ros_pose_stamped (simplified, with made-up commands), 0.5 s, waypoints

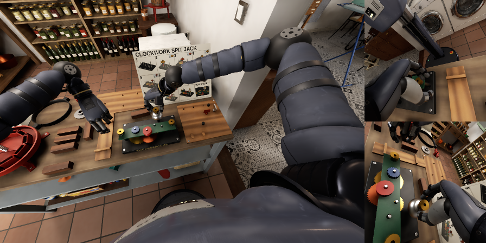R 536 -11 940, 0 -1 -100, 58 81 -1, 31, tips 15 24 124, 24 70 126, 6 70 125, -10 40 65, -22 39 58. L 495 219 952, 0 -1 -100, 93 37 -1, 34, tips 15 -22 124, 23 -71 126, 6 -71 125, -10 -40 66, -22 -40 59. Base. Camera 120 -20 1403, 55 -16 -82, -28 -96 0
right_pose: {position: {x: 0.5359, y: -0.0114, z: 0.9398}, orientation: {x: -0.306, y: -0.952, z: 0.003, w: 0.001}}
right_gripper: {position: 0.0312}
right_thumb: {thumb_x: 0.0154, thumb_y: 0.0237, thumb_z: 0.1244}
right_index: {index_x: 0.0243, index_y: 0.0700, index_z: 0.1258}
right_middle: {middle_x: 0.0061, middle_y: 0.0696, middle_z: 0.1250}
right_ring: {ring_x: -0.0096, ring_y: 0.0403, ring_z: 0.0651}
right_little: {little_x: -0.0217, little_y: 0.0394, little_z: 0.0580}
left_pose: {position: {x: 0.4946, y: 0.2191, z: 0.9524}, orientation: {x: 0.563, y: 0.827, z: -0.004, w: 0.000}}
left_gripper: {position: 0.0340}
left_thumb: {thumb_x: 0.0153, thumb_y: -0.0221, thumb_z: 0.1241}
left_index: {index_x: 0.0232, index_y: -0.0710, index_z: 0.1256}
left_middle: {middle_x: 0.0064, middle_y: -0.0712, middle_z: 0.1250}
left_ring: {ring_x: -0.0100, ring_y: -0.0402, ring_z: 0.0660}
left_little: {little_x: -0.0216, little_y: -0.0396, little_z: 0.0590}
base: {forward: 0.0000, left: 0.0000, turn_left: 0.000}

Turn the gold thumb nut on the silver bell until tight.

right_pose: {position: {x: 0.5377, y: -0.0102, z: 0.9413}, orientation: {x: 0.024, y: -1.000, z: 0.000, w: -0.002}}
right_gripper: {position: 0.0309}
right_thumb: {thumb_x: 0.0151, thumb_y: 0.0243, thumb_z: 0.1243}
right_index: {index_x: 0.0243, index_y: 0.0693, index_z: 0.1259}
right_middle: {middle_x: 0.0061, middle_y: 0.0697, middle_z: 0.1250}
right_ring: {ring_x: -0.0097, ring_y: 0.0406, ring_z: 0.0651}
right_little: {little_x: -0.0208, little_y: 0.0395, little_z: 0.0596}
left_pose: {position: {x: 0.4947, y: 0.2188, z: 0.9526}, orientation: {x: 0.563, y: 0.827, z: -0.004, w: 0.000}}
left_gripper: {position: 0.0341}
left_thumb: {thumb_x: 0.0152, thumb_y: -0.0221, thumb_z: 0.1241}
left_index: {index_x: 0.0231, index_y: -0.0716, index_z: 0.1257}
left_middle: {middle_x: 0.0064, middle_y: -0.0711, middle_z: 0.1251}
left_ring: {ring_x: -0.0100, ring_y: -0.0402, ring_z: 0.0656}
left_little: {little_x: -0.0210, little_y: -0.0396, little_z: 0.0585}
base: {forward: 0.0000, left: 0.0000, turn_left: -0.001}
